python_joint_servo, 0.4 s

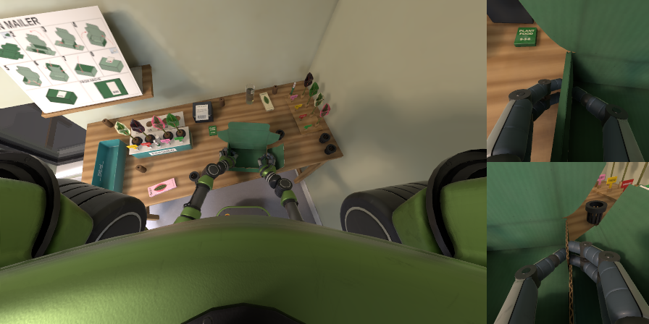R joints -9 -24 89 98 -29 -4, 458 -134 47, 91 -5 -40, -6 -100 0, 0, tips 0 -7 145, 12 7 145, -12 7 145. L joints -15 -16 90 62 -32 40, 494 84 31, 79 -1 -61, -2 -100 -2, 10, tips 0 13 143, 12 -14 145, -12 -14 145. Torso joints 711. Base. Head 0 69. Camera 85 0 910, 36 0 -93, 0 -100 0
right.servo_j([-0.164, -0.427, 1.560, 1.716, -0.498, -0.068])
right.gripper.move(0.000)
right.move_thumb(0.000, -0.007, 0.145)
right.move_index(0.012, 0.007, 0.145)
right.move_middle(-0.012, 0.007, 0.145)
left.servo_j([-0.264, -0.285, 1.565, 1.088, -0.561, 0.706])
left.gripper.move(0.010)
left.move_thumb(0.000, 0.013, 0.143)
left.move_index(0.012, -0.014, 0.145)
left.move_middle(-0.012, -0.014, 0.145)
torso.move(0.711)
base.move(0.000, 0.000, 0.000)
head.move(-0.001, 1.200)

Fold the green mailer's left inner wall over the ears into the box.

right.servo_j([-0.169, -0.418, 1.542, 1.739, -0.490, -0.095])
right.move_thumb(0.000, 0.014, 0.133)
right.move_index(0.012, -0.010, 0.136)
right.move_middle(-0.012, -0.013, 0.134)
left.servo_j([-0.273, -0.277, 1.466, 1.326, -0.490, 0.411])
left.gripper.move(0.000)
left.move_thumb(0.000, 0.005, 0.140)
left.move_index(0.012, -0.005, 0.142)
left.move_middle(-0.012, -0.005, 0.142)
torso.move(0.709)
